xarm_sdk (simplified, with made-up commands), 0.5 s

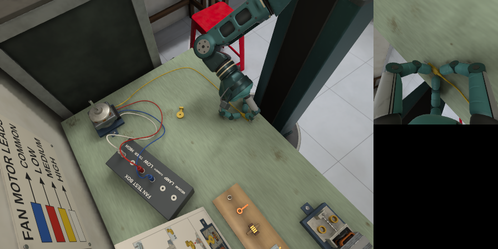R 218 115 4, -9 46 -88, 18 -87 -47, 20, tips 0 -19 136, 16 9 136, -15 9 136. Base. Camera 490 364 623, -14 -45 -88, -88 47 -10
arm.set_servo_cartesian([218.4, 115.2, 4.0, -152.0, -0.2, 11.4])
arm.set_gripper_position(112)
arm.move_thumb(0.0, -18.8, 136.4)
arm.move_index(15.5, 9.0, 135.7)
arm.move_middle(-15.1, 8.7, 135.7)
base.move(0.0, 0.0, 0.0)

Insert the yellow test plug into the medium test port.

arm.set_servo_cartesian([218.3, 115.2, 0.5, -152.2, -0.3, 11.4])
arm.set_gripper_position(39)
arm.move_thumb(0.0, -12.9, 135.9)
arm.move_index(9.1, 5.6, 136.7)
arm.move_middle(-9.0, 5.5, 136.6)
base.move(-0.1, 0.0, 0.0)
